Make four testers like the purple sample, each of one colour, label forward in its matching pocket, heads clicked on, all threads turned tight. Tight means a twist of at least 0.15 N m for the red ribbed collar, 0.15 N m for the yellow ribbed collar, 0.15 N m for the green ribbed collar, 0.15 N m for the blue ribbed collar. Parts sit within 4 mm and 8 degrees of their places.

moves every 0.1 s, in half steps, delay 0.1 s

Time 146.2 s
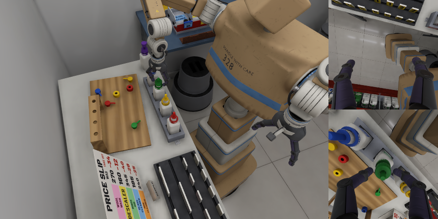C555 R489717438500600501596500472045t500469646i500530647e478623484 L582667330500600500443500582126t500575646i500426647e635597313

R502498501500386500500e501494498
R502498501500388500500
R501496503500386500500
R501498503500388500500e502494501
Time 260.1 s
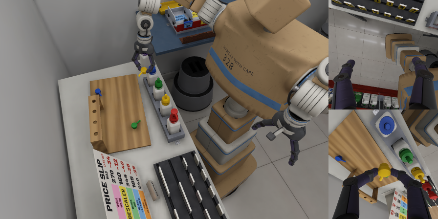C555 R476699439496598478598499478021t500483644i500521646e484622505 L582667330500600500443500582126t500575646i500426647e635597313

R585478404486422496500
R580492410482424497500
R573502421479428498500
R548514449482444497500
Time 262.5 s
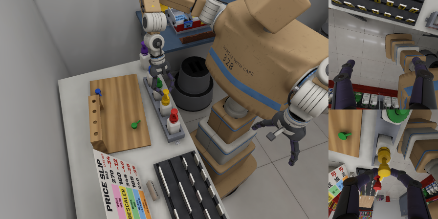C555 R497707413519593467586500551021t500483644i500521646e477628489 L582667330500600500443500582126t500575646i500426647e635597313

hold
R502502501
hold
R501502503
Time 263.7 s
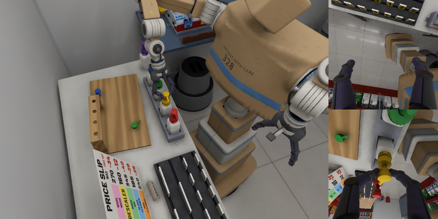C555 R497713413519593468586500551014t500486643i500517644e476631488 L582667329500600500443500582126t500575646i500426647e635597313

R504480502t500493501i500506501
R502478501t500492501i500507501
Rt500489502i500511501
Rt500491502i500510501
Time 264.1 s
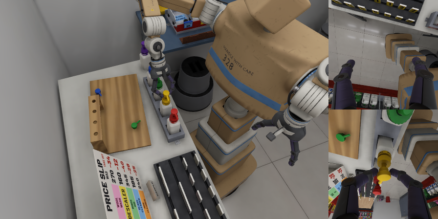C555 R497710413519593467586500551029t500478644i500524646e477629488 L582667330500600500443500582126t500575646i500426647e635597313

Ri500505500
Ri500501500
Rt500499500
hold
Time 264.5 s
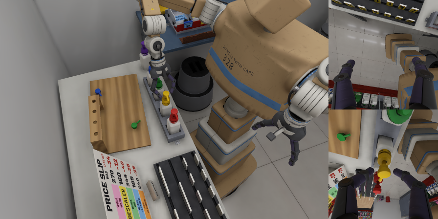C555 R497709413519593468586500551043t500470646i500530646e477629488 L582667330500600500443500582126t500575646i500426647e635597313

R503496503
R499484506
R495470511
R476456520504510500500
R453448532509524499500t500498500i500502500e516468529
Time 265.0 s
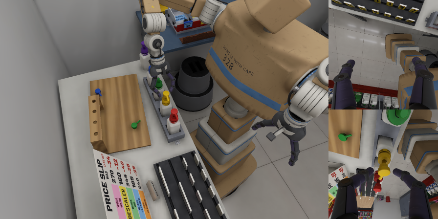C555 R496705415519593468587500550043t500470646i500530646e478627492 L582667330500600500443500582126t500575646i500426647e635597313

R427460538514544497500
R404480541520564498500t500498500
R388496543522576499500
R384504542520580500500
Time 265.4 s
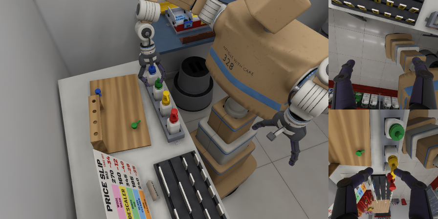C555 R478699423509596473599494514046t500468646i500531646e480623495 L582667330500600500443500582126t500575646i500426647e635597313

R387514541516580503500
R391524540515582506500e492504473
R396540540513584510500
R397550536510584511500
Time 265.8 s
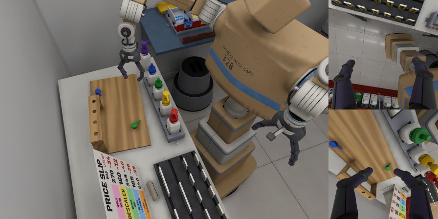C555 R454703432496598483590497456047t500468646i500532646e479625491 L582667330500600500443500582126t500575646i500426647e635597313

R402564536505584513500
R408574532502580516500
R411578534499580517500
R414578533496578520500
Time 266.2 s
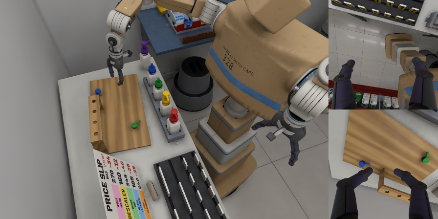C555 R432718440481598494549504413047t500468646i500532646e475634485 L582667330500600500443500582126t500575646i500426647e635597313

R417576530493574521500
R424572526491568522500
R441556520492554518500
R463536515494534513500
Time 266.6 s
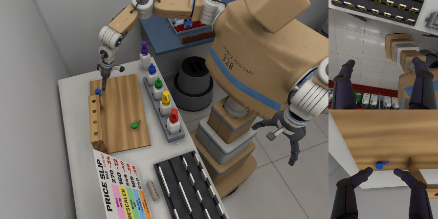C555 R415733446467595503498503400047t500468646i500532646e474647478 L582667330500600500443500582126t500575646i500426647e635597313

R482518507496518509500
hold
hold
hold
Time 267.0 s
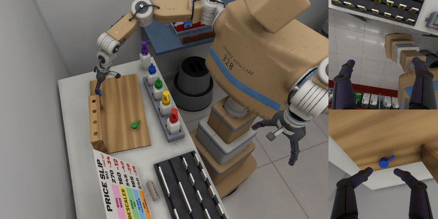C555 R410737448464593505486500401047t500468646i500532646e474649477 L582667330500600500443500582126t500575646i500426647e635597313

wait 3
R504496500
hold
hold
R499506502
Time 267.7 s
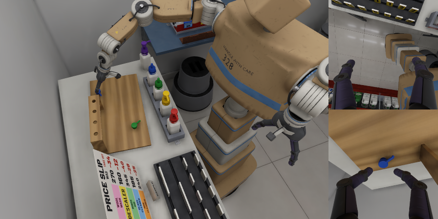C555 R411737447463593505486500401047t500468646i500532646e474649477 L582667330500600500443500582126t500575646i500426647e635597313

R495518502t500505500i500496500
R488534502
R483544504t500505500i500496500
R488538503t500505500i500496500
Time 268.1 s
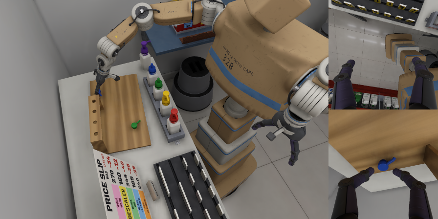C555 R408744448464593505486500401039t500473646i500528646e474655472 L582667330500600500443500582126t500575646i500426647e635597313

R492526503501500503500t500505500i500496500
Rt500505500i500496500
R502500501t500505500i500496500
Rt500505500i500496500
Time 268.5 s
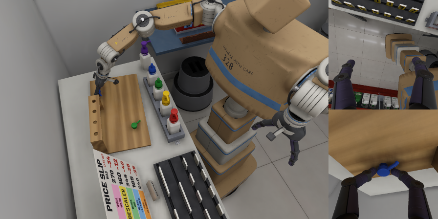C555 R406748448463593506486500401028t500479646i500524646e475658469 L582667330500600500443500582126t500575646i500426647e635597313

Rt500505500i500496500
Rt500503499i500495499
Rt500510496i500483494
Rt500518492i500472488
Rt500520491i500469486
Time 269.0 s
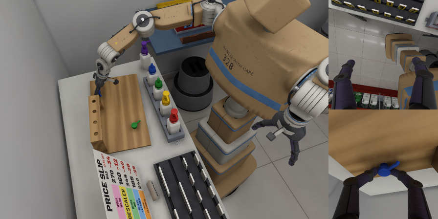C555 R406748448463593506486500401022t500482645i500521646e475658469 L582667330500600500443500582126t500575646i500426647e635597312

Rt500521491
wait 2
R505496504
hold
R504496502
hold
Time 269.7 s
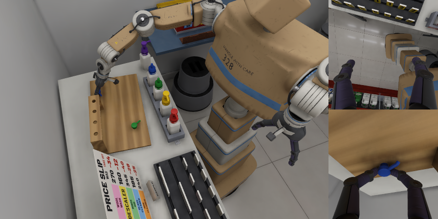C555 R406748448463593506486500401022t500482645i500521646e475658470 L582667330500600500443500582126t500575646i500426647e635597313

hold
R504482502t500530484i500457475
R508464501t500536477i500450465
R528440506500504500500t500537477i500449464e492448534
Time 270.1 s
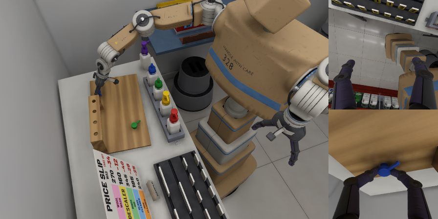C555 R406746448463593506486500401022t500483645i500521646e474656471 L582667330500600500443500582126t500575646i500426647e635597313

R551424509501508498500e495432552 Le496502498
R579422514501512498500e501438564
R596428515501514498500e504452561
R602432516501516498500e508458551
